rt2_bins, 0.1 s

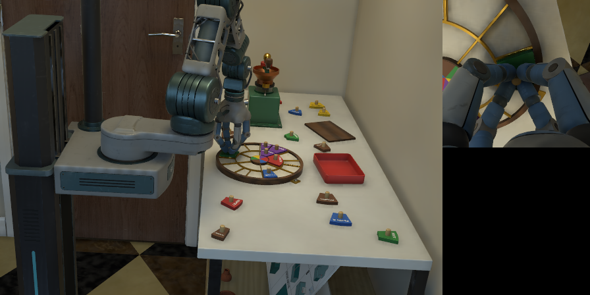R 338 290 40, 0 2 -100, -34 94 2, 10, tips 0 -14 158, 14 0 158, 0 15 158, -15 0 158. Base. Camera 261 -1421 783, 3 92 -40, 100 0 6

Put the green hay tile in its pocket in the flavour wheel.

0 128 128 129 128 128 128 221 128 124 127 131 128 127 128 131 127 125 128 127 128 128 128
